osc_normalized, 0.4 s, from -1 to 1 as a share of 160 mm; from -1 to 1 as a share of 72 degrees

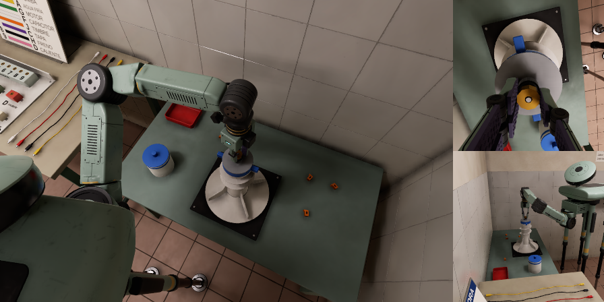R 478 -329 357, 0 0 -100, -86 51 0, 25. Base. Camera 126 -361 1029, 47 9 -88, 13 -99 -3

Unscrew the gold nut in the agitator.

[-0.001, 0.001, 0.002, 0.000, 0.000, -0.520, 0.33, 0.000, 0.000, 0.000]
